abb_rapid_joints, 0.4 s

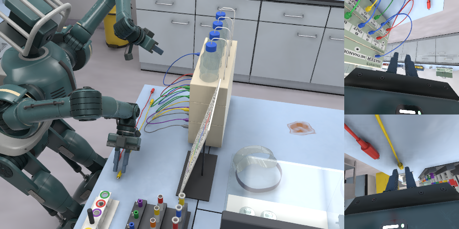R joints 114 8 -131 108 -77 93 -4, 377 -175 30, 1 -71 -71, 100 0 0, 19. L joints 143 44 -116 126 -91 106 -61, 406 272 261, 44 56 -70, -78 62 1, 19. Torso joints 282. Base. Camera 771 -1043 1048, -18 75 -64, 97 23 0
T_ROB_R: MoveAbsJ [114.0,7.5,-131.4,107.9,-77.4,93.4,-3.7], vmax, fine, tool0;
T_ROB_R: g_MoveTo 19.2;
T_ROB_L: MoveAbsJ [142.5,44.1,-115.5,125.9,-91.4,106.1,-60.8], vmax, fine, tool0;
T_ROB_L: g_MoveTo 19.2;
Set_torso [281.9];
Set_base [0.0,0.0,0.0];

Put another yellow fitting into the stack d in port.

T_ROB_R: MoveAbsJ [111.9,6.8,-132.5,107.2,-78.9,92.2,-2.9], vmax, fine, tool0;
T_ROB_L: MoveAbsJ [142.5,44.0,-115.6,125.8,-91.4,106.1,-60.9], vmax, fine, tool0;
